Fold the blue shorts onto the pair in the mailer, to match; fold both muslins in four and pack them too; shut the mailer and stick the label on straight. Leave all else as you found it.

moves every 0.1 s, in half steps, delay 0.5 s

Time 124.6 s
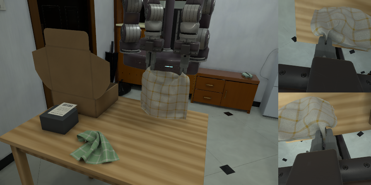C523 R515560456500600500406500535010e497459507 L549560444500600500406500535002e570456490

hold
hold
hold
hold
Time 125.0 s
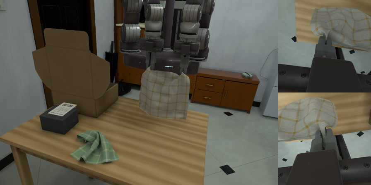C523 R515560456500600500406500535010e497459507 L549560444500600500406500535002e570456490

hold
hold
R507510518503500500500 L507510520502500499500
R514520535506500498500 L516520537506500498500e501498502
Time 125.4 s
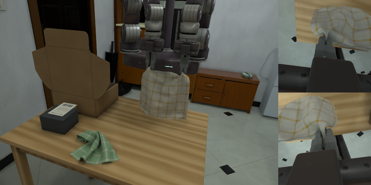C523 R515560456500600500406500535010e497459507 L549560444500600500406500535002e570456490

R518524543506500498500e503500500 L519526544506500498500e499492498
R518526543506500498500e505506506 L519526544506500498500e500494497
R518526543506500498500e507508505 L519526547506500498500e500500500
R516524537506500498500e507506499 L517524541506500498500e500502500
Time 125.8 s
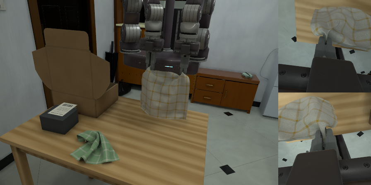C523 R515561457500600501406499535010e498459507 L549561445500600500406500535002e570456490

R506522513503500497500e507508486 L506522513e492506481
R494524487e503514473 L495522485e486512465
R489522472e502516469 L489522472e483514459
R488522468e501516467 L487524469e483516459
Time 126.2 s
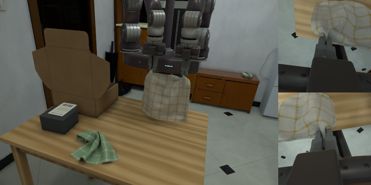C523 R519566465501600504406499535010e499460508 L553566453502600504406500535002e570455490

R488522471e500518469 L489522472e483516459
R488522474e500518469 L489520472
R488518471e499516472 L487518469
R487516466497500500500e496518471 L485518468497500500500
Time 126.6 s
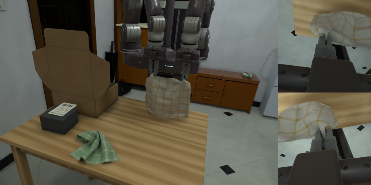C523 R519572465502600507406500535010e501463503 L554572453502600507406500535002e568457484

R486516465e496518471 L486516465
R484516463496500501500e496518471 L484514463497500503500
R484516463e498518473 L486514462
R486516465496500501500e498518473 L486516465496500501500
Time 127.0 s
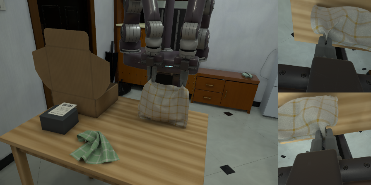C523 R517577459502600507406500535010e501466497 L551577447502600507406500535002e564460476

R487516464 L486516465
R486516465496500501500 L486516465496500501500
R486516465 L486516465
R486518465 L486518465496500501500
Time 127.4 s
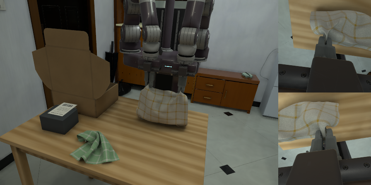C523 R513581450502600505406500535010e500470490 L548581438502600506406499535002e561464469

R486518465497500503500 L484518463
R486518465496500501500 L486518465
R487518464496500501500 L486518465497500503500
R486518465 L486518465
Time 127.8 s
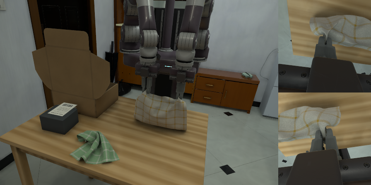C523 R511584443501600503406500535010e500474486 L546584431501600504406500535002e559467464

R486518465496500501500 L486518465496500501500
R486520465 L486518465
R486520465 L486518465
R487518466 L487518466
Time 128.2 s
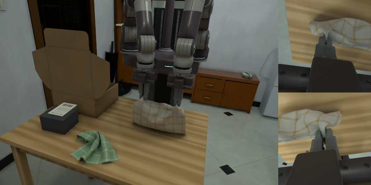C523 R508589434501600502406500535010e498480479 L542589422501600502406500535002e556474456

R487518466 L488518468
R485518468 L485518468
R485518468 L485518468
R487518466 L485518468
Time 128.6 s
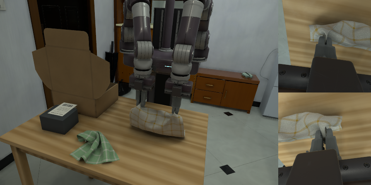C523 R505593427500600501406500535010e497485475 L539593415500600501406500535002e555478452

R488520468 L487518466
R488518471 L490516469
R492510481 L493510482
R496502495 L496502495
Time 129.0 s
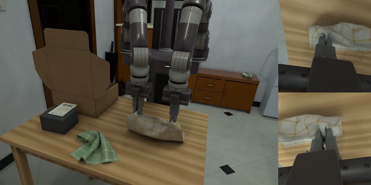C523 R502597419500600501406500535010e496491469 L536597407500600501406500535002e553484447

hold
hold
hold
hold
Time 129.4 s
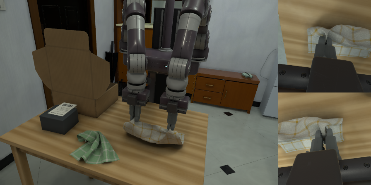C523 R499602412500600501406500535010e494499465 L534602400500600501406500535002e551491442

hold
R506502516 L506502516
R510508531 L510508531
R511508538 L513508536
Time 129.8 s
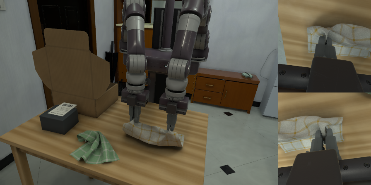C523 R499601412500600500406500535010e494499465 L534601400500600500406500535002e551491442

R512508535 L512510535
R512514535 L512514535
R512518535 L512518535
R512518535 L512518535
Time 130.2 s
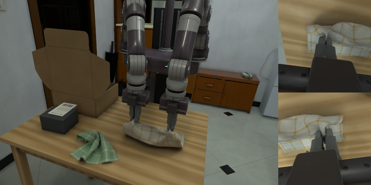C523 R500603414500600500406500535010e495498466 L535602403500600501406500535002e551490442

R512518535 L512518535
R512518535 L512518535
R512518532 L512516532
R507510520 L507510520
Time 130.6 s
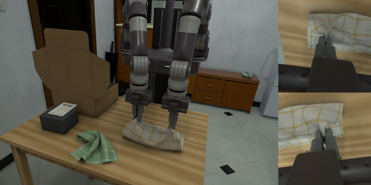C523 R503606422500600500406500535010e497496467 L537606410500600500406500535002e551489444

hold
hold
hold
hold
